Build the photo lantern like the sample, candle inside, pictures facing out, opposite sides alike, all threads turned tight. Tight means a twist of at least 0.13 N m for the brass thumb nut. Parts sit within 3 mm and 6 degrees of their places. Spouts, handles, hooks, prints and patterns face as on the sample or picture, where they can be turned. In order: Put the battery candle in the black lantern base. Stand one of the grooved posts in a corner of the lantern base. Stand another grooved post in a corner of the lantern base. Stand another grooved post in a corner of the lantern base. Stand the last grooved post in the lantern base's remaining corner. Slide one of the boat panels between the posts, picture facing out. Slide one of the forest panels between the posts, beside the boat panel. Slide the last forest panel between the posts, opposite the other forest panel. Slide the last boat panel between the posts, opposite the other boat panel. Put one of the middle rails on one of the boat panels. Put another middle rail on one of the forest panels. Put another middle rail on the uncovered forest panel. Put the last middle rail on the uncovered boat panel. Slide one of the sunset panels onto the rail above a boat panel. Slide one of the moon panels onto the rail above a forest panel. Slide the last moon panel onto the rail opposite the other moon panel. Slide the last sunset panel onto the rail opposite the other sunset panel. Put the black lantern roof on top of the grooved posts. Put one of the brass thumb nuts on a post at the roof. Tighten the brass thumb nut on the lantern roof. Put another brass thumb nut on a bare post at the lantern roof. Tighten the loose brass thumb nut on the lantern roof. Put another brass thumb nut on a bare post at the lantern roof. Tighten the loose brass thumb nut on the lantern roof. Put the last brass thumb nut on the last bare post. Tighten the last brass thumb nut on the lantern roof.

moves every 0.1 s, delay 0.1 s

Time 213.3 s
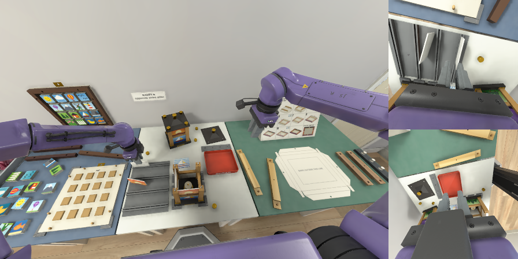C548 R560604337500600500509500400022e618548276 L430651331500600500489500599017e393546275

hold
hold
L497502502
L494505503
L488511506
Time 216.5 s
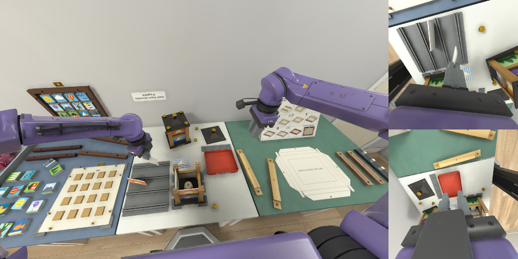C548 R560604337500600500509500400022e618548276 L447634327500600501533499594002e395540273

L559454481499533499500
L561460480500534499500
L563468479500535499500
L568479478500537500500
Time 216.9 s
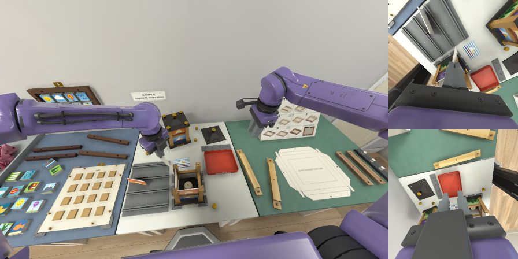C548 R560604337500600500509500400022e618548276 L467619320500600500567500574002e402534274

L571489477499538500500e541501523
L572496477499539500500e543507526
L568501478499537499500
L557506482500531499500
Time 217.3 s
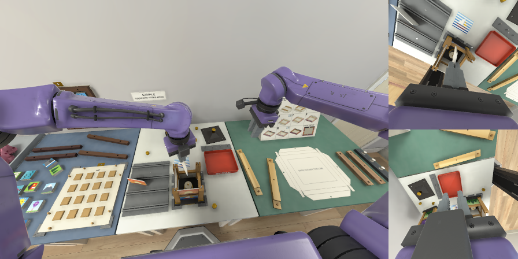C548 R560603337500600500509500400022e618548276 L491614313499600500593501537002e415532281

L543511486500524499500
L526515492500514499500
L513516496500507499500
L504514499
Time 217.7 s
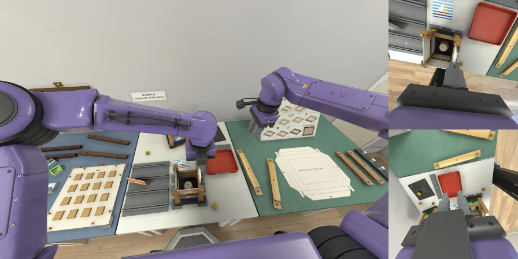C548 R560604337500600500509500400022e618548276 L505618308499600499599501511002e428536287

L500510500
hold
hold
L500500500
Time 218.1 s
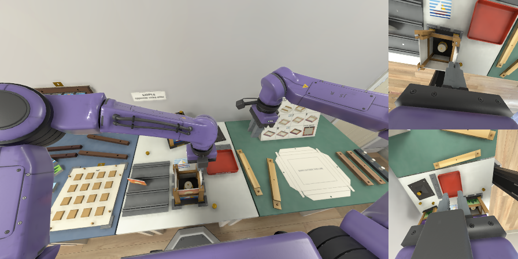C548 R560604337500600500509500400022e618548276 L505621308500600500599500510002e429538288

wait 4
L500501500
L500504500
L500506500
L500507500
